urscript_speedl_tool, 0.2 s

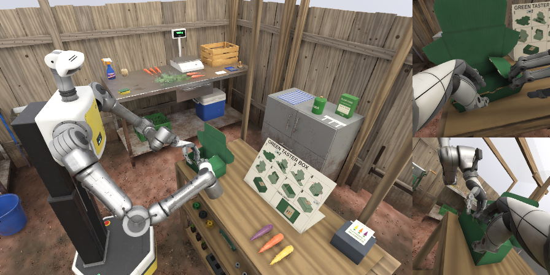R -25 868 918, -13 79 60, -16 -62 77, 57, tips 13 14 134, 25 87 135, 6 88 135, -11 89 131. L -70 868 1017, 32 87 -38, -77 0 -64, 28, tips 15 -30 134, 25 -73 136, 6 -74 135, -11 -74 132. Base. Camera 1822, 0 57 82, 100 0 0

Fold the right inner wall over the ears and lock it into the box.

speedl(in_tool([0.000, 0.000, 0.000, 0.00, 0.00, 0.00]), a=5) # right
rq_move(114) # right
set_thumb([0.000, 0.000, 0.000]) # right
set_index([0.000, 0.000, 0.000]) # right
set_middle([0.000, 0.000, 0.000]) # right
set_ring([0.000, 0.000, 0.000]) # right
speedl(in_tool([-0.043, 0.002, 0.078, 0.00, 0.00, 0.00]), a=5) # left
rq_move(192) # left
set_thumb([-0.004, 0.041, 0.010]) # left
set_index([0.002, -0.017, 0.004]) # left
set_middle([0.000, -0.004, 0.002]) # left
set_ring([0.000, 0.000, 0.000]) # left
set_base([0.000, 0.000, 0.00])
